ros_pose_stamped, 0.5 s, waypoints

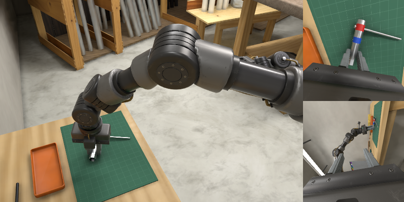R 484 240 165, -13 98 14, 7 15 -99, 60. L 458 747 17, 16 2 -99, -40 -91 -8, 21. Camera -138 801 668, 72 -32 -61, -40 -91 0
right_pose: {position: {x: 0.4835, y: 0.2395, z: 0.1648}, orientation: {x: -0.652, y: -0.072, z: 0.013, w: 0.754}}
right_gripper: {position: 0.0602}
left_pose: {position: {x: 0.4581, y: 0.7468, z: 0.0172}, orientation: {x: -0.975, y: 0.208, z: -0.075, w: 0.027}}
left_gripper: {position: 0.0215}

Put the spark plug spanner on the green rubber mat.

right_pose: {position: {x: 0.4832, y: 0.2401, z: 0.1647}, orientation: {x: -0.652, y: -0.071, z: 0.010, w: 0.755}}
left_pose: {position: {x: 0.4586, y: 0.7465, z: 0.0161}, orientation: {x: -0.975, y: 0.209, z: -0.076, w: 0.026}}
left_gripper: {position: 0.0377}
